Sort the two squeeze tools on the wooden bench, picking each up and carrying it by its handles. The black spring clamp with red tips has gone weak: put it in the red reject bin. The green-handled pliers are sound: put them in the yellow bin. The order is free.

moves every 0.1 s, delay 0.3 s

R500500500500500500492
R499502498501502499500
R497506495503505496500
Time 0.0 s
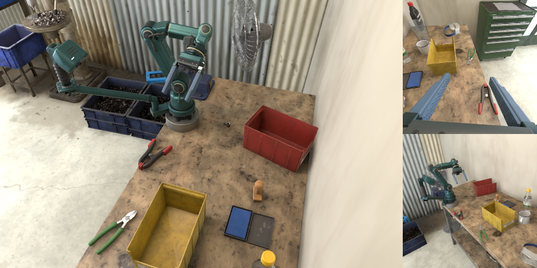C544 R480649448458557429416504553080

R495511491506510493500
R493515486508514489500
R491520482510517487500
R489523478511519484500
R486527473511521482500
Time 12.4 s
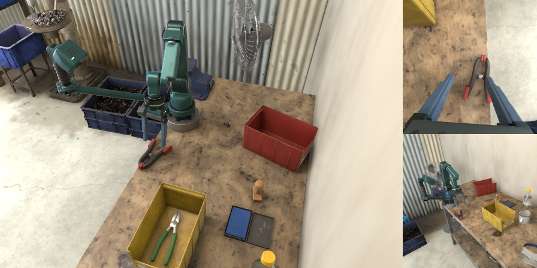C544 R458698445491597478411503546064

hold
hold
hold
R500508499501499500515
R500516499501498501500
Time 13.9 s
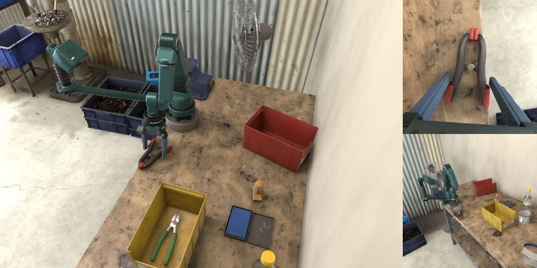C544 R454722453492599487413500550079

hold
R500500500500500500460
R500500500500500500460
R500500500500500500460
R500500500500500500490
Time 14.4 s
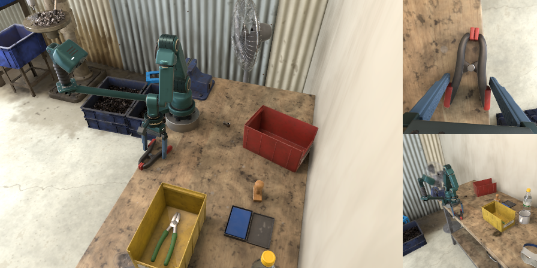C544 R454722453492599487413500550078

R500500500500500500490
R500500500500500500490
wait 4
R501490499
R505479497500502500500
R515462494500504498500
R528450491499506494500
R544443489497505490500
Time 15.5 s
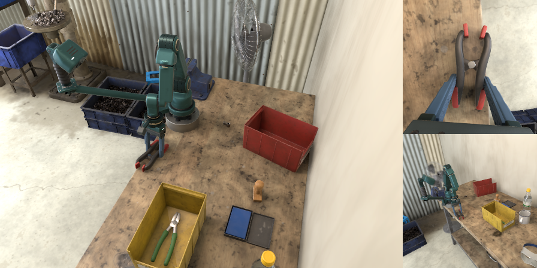C544 R454721453492599487413500550053

R558442488494502487500
R571448489493497484500
R579455491493491483500
R586465494494483483500
R590471498495475484500
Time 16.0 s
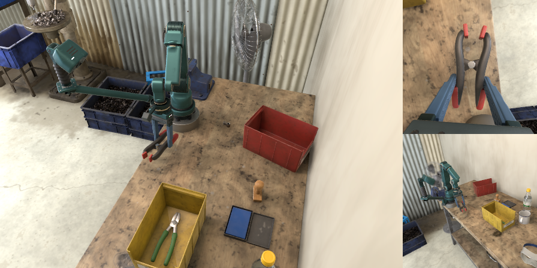C544 R468702449500599484417509555053

R591476502496467486500
R591478505496460490500
R590479508495455494500
R590480510494451498500
R589482513493449501500
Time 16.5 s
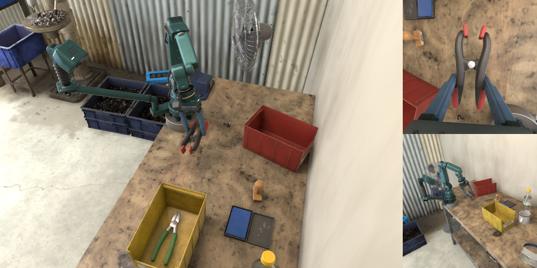C544 R500690447524595480409529529053

R588485514493450504500
R586488516492453506500
R584491517492458508500
R579498518491464509500
R572506518490470509500
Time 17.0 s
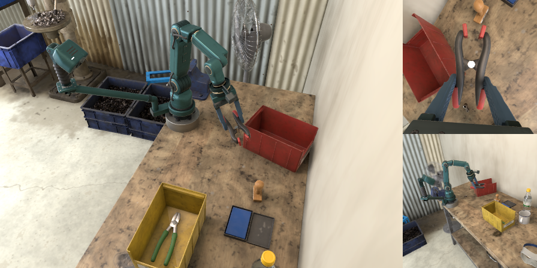C544 R534682451532594492410528467053

R559515516491477508500
R545521513492483506500
R529518509494489504500
hold
hold
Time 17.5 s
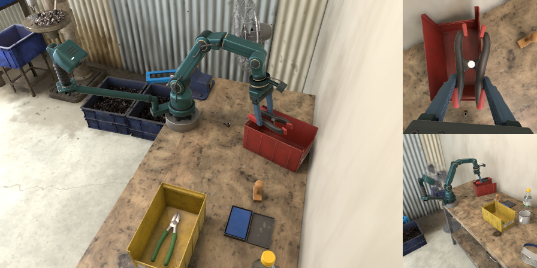C544 R561683457522597493430511429053

hold
hold
hold
R506506500500501503500
R511514500499502505500
R516530500498501505500
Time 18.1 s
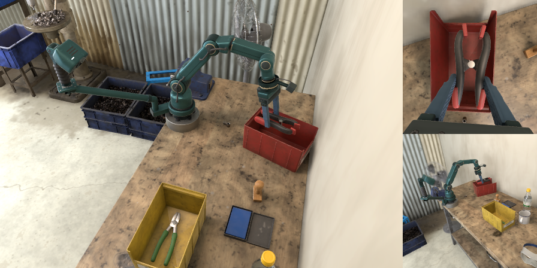C544 R567687459521597491435507424053

R517544500496500503500
R514556500496497501500
R511561502496495500500
R506559503497494498500
R503553504498494498500
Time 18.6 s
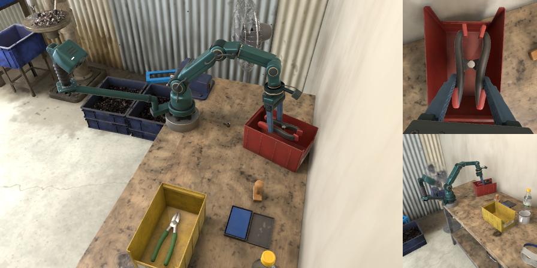C544 R571696459515598488434501425053

R500542504498495497500
R500531504499496498500
R499519503
hold
hold
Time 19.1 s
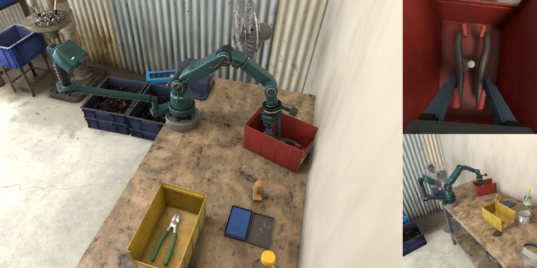C544 R573717460518597486440500420053

R500501500
hold
hold
R500500500500500500527
hold
hold
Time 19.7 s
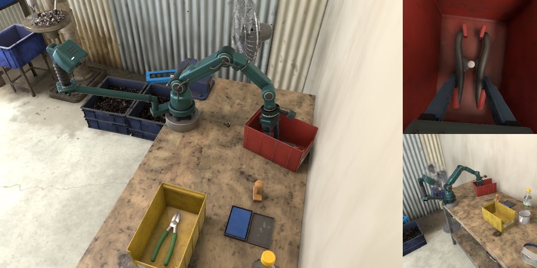C544 R573721461519597486441500419053

hold
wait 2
R499487501499500498500
R499474501498501496500
R498461502497501494500
R497454502497501494500
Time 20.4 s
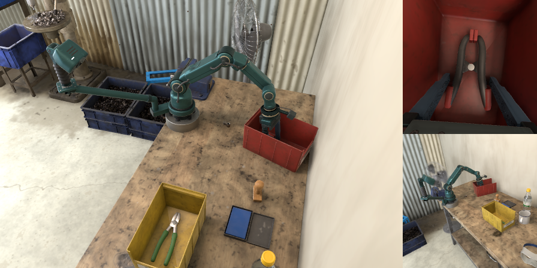C544 R573721461519597486441500419080

R495450502497502494500
R494447502497502494500
R491446503498502496500
R489445504499502498500
R487447505
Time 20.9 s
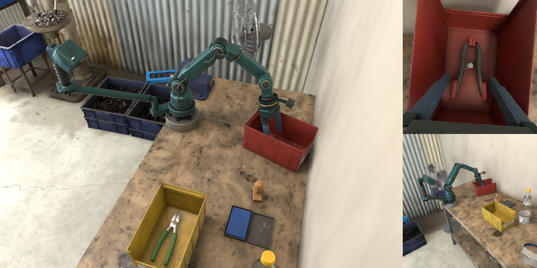C544 R572707461525595483440501420080

R487451506500500501500
R488459505499498501500
R490467504498496502500
R493479502
hold
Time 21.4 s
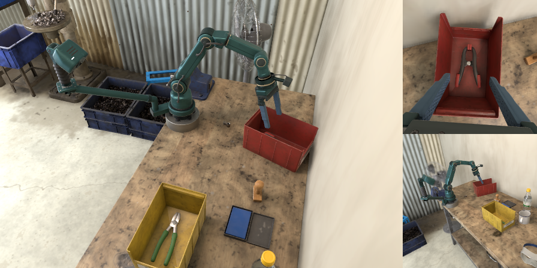C544 R568686463528594480438502421080

hold
hold
hold
hold
hold
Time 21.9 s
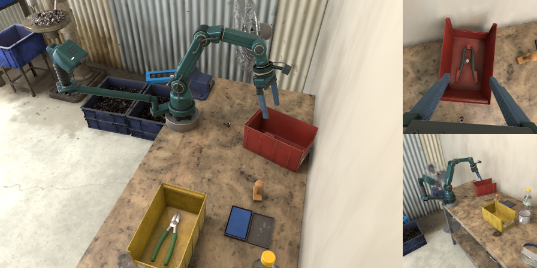C544 R566678464528594480441500419080

hold
hold
hold
hold
hold
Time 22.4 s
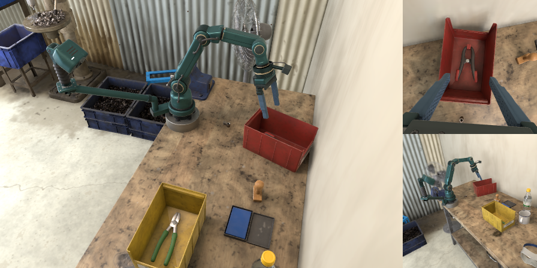C544 R566678464527594480441500419080

hold
hold
hold
hold
hold
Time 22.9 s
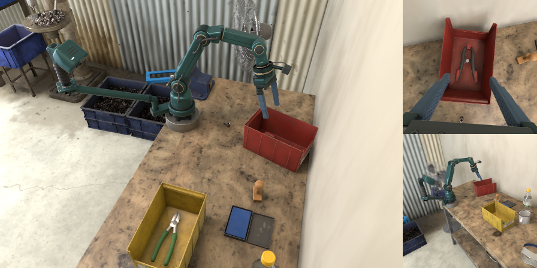C544 R566678464527594480441500419080

done
